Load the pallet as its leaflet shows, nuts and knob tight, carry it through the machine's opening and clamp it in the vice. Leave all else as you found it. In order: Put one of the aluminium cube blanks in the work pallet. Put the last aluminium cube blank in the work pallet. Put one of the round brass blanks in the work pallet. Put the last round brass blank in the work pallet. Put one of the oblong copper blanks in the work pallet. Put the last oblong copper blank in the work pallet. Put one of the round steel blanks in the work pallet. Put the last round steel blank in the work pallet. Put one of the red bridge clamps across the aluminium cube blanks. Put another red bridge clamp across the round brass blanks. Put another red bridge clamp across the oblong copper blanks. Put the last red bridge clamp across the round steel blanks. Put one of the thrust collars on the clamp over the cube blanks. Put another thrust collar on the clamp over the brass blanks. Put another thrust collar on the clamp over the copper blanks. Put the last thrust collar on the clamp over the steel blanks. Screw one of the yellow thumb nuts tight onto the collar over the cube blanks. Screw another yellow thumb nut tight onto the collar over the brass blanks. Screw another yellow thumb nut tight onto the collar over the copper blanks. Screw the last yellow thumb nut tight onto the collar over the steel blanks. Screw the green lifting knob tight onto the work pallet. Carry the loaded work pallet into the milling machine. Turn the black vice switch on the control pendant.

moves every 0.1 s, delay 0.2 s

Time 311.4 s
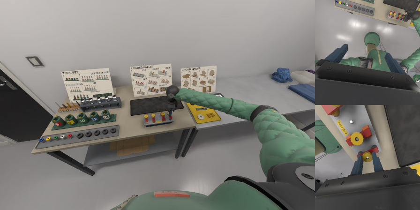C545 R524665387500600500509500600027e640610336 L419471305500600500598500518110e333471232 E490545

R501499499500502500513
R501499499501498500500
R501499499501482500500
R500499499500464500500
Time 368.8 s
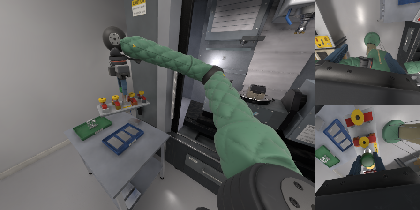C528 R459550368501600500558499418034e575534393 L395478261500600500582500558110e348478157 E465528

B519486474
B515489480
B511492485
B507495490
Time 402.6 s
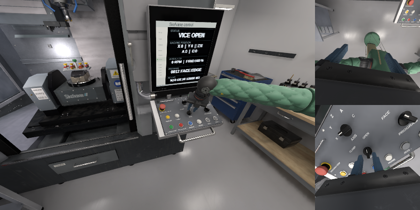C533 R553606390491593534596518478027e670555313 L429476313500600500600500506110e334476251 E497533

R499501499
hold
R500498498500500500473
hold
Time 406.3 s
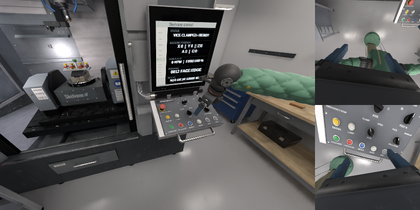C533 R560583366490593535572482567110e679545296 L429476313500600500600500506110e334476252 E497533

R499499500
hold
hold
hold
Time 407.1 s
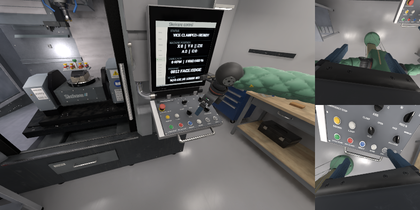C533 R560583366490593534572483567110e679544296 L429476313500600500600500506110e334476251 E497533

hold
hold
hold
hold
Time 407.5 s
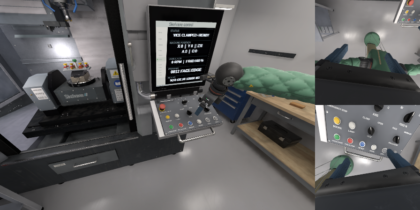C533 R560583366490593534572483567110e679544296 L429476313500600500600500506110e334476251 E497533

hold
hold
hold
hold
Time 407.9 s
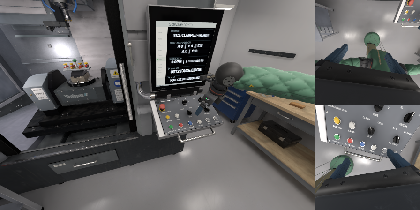C533 R560583366490593534572483567110e679544296 L429476313500600500600500506110e334476251 E497533

done
